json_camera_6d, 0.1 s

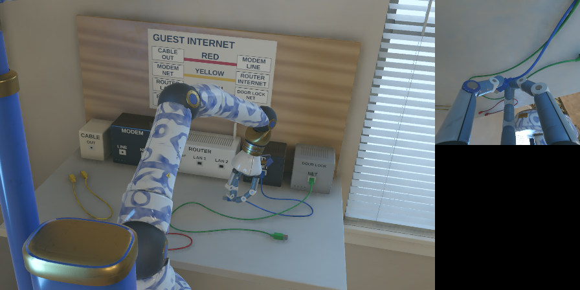R 52 153 1381, -30 90 32, 17 38 -91, 7, tips 0 -15 147, 7 7 144, -5 7 143. Base. Camera 848, 4 -88 -47
{"arm": {"position": [0.052, 0.153, 1.381], "rotation": [0.938, 0.223, 0.266, 0.168, 0.380, -0.910], "gripper": 0.007, "thumb": [0.000, -0.015, 0.147], "index": [0.007, 0.007, 0.144], "middle": [-0.005, 0.007, 0.143]}, "base": [0.000, 0.000, 0.000]}

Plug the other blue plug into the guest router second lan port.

{"arm": {"position": [0.052, 0.152, 1.381], "rotation": [0.940, 0.226, 0.257, 0.155, 0.388, -0.908], "gripper": 0.004, "thumb": [0.000, 0.005, 0.135], "index": [-0.011, -0.007, 0.130], "middle": [0.009, -0.006, 0.131]}, "base": [0.000, 0.000, 0.000]}
